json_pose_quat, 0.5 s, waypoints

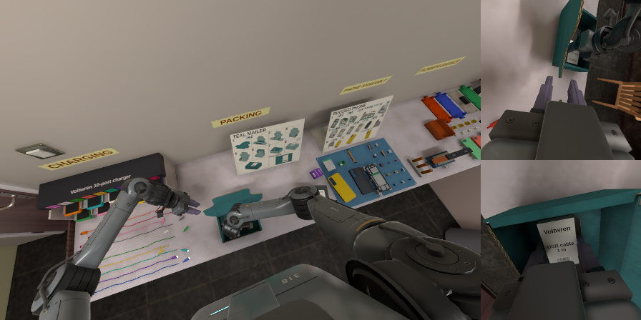R 203 25 877, 0 0 -100, 100 -6 0, 54. L 341 156 1049, -37 -48 -79, -92 6 39, 30. Base. Head -20 69. Camera 213 -19 1848, 34 -12 -93, -34 -94 0
{"right": {"position": [0.203, 0.025, 0.877], "rotation": [0.001, 0.727, 0.686, -0.001], "gripper": 0.054}, "left": {"position": [0.341, 0.156, 1.049], "rotation": [0.319, 0.685, -0.654, 0.033], "gripper": 0.030}, "base": [0.000, 0.000, 0.000], "head": [-0.350, 1.200]}

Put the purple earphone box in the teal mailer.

{"right": {"position": [0.201, 0.026, 0.900], "rotation": [0.001, 0.728, 0.686, -0.001], "gripper": 0.069}}
